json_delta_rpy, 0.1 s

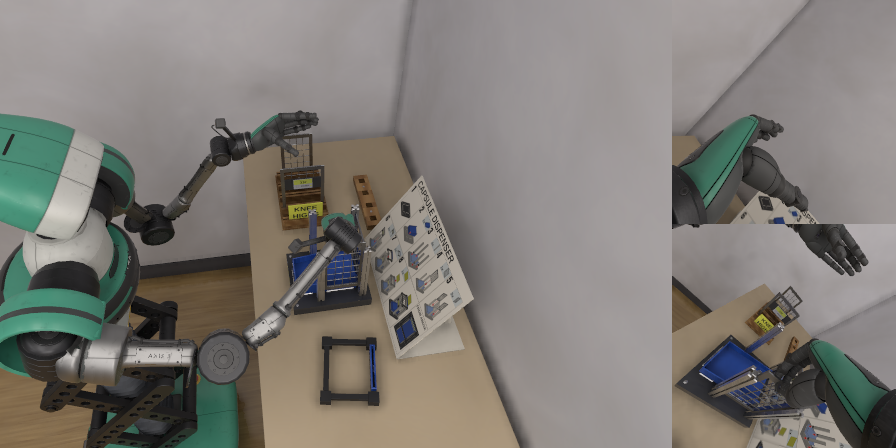R 582 46 262, 15 9 -98, -4 100 9, 0, tips 15 40 123, 24 52 125, 6 52 125, -10 43 56, -22 42 51. L 537 277 436, 84 -54 3, -51 -81 -28, 96, tips 15 12 123, 21 -106 124, 4 -106 125, -13 -107 122, -28 -104 102. Base. Camera 424 -699 1209, 14 65 -75, 98 -18 3

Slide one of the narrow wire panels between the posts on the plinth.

{"right": {"position": {"x": -0.7, "y": 0.1, "z": -8.9}}}
